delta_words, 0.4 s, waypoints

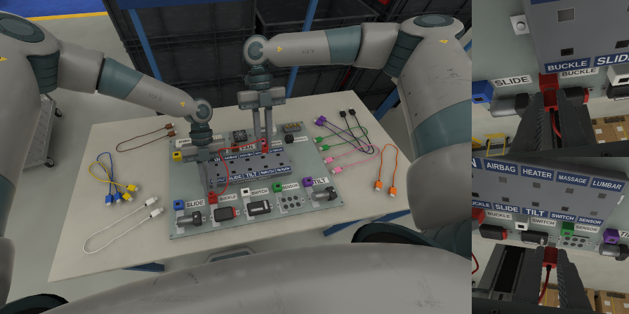R 88 483 354, 11 81 -58, 98 0 19, 19. L -82 589 243, 11 78 -61, 98 1 19, 19. Base. Head -11 57. Camera 644, 0 84 54, 100 0 0

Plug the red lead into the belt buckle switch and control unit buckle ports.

R right 0 close 19 L down 8 near 1 tipaway 1 close 19 B500500500
